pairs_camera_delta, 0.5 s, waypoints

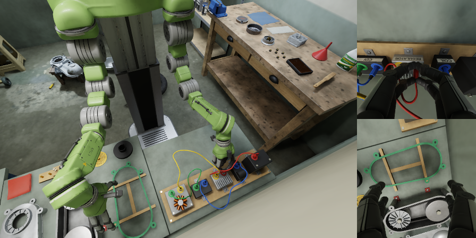R -256 316 586, 5 60 80, 17 79 -59, 126, tips 18 -74 147, 18 74 147, -18 74 147, -18 -74 147. L 215 228 759, 16 84 52, 92 -32 24, 0, tips 18 2 146, 18 -6 147, -18 -9 146, -18 7 145. Base. Camera 830, 3 -56 -83

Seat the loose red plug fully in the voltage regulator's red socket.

R: position x=+1 y=+0 z=+0 | L: position x=+1 y=-4 z=-7 rotation rx=-1.6 ry=+0.8 rz=-0.1 thumb thumb_x=+0 thumb_y=-35 thumb_z=-29 index index_x=+0 index_y=+50 index_z=-48 middle middle_x=+0 middle_y=+47 middle_z=-41 ring ring_x=+0 ring_y=-47 ring_z=-42 | base forward=+0 left=+0 turn_left=+0.0
